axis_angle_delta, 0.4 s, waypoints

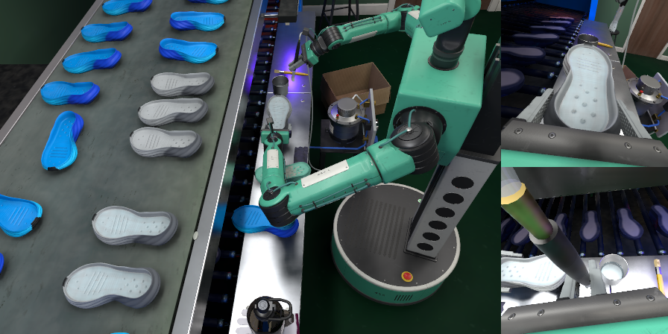R 603 -285 901, 74 30 -60, 39 -92 2, 15. L 589 -40 773, 27 -89 -37, -96 -28 -2, 97. Base. Camera 152 981 1920, 32 -53 -78, -92 -38 -11

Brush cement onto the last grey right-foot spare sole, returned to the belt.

right position: 0.0 0.0 0.1; rotation: -0.70 0.41 -0.59 0.1; gripper: 0.0
left position: -1.5 3.8 11.2; rotation: -0.87 -0.37 0.32 13.7; gripper: 8.7
base: 0.0 0.0 0.0
